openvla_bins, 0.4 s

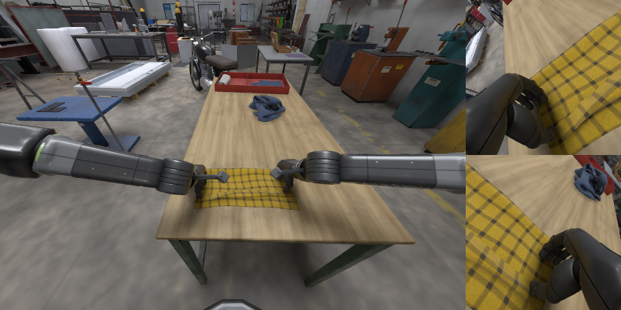R 180 103 567, 0 73 68, -12 -68 72, 43, tips 15 18 124, 21 76 126, 4 77 125, -12 77 122, -28 79 109. L -110 119 549, 0 73 68, 1 68 -73, 43, tips 14 -18 124, 21 -76 126, 4 -76 125, -13 -77 121, -28 -79 110. Base. Camera 1270, 0 -74 -67

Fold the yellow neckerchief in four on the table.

129 131 125 128 128 128 255 129 100 123 128 143 128 128 146 128 128 143 128 128 141 124 128 131 125 128 128 128 255 129 155 124 128 112 128 128 111 128 128 110 128 128 116 125 128 128 128
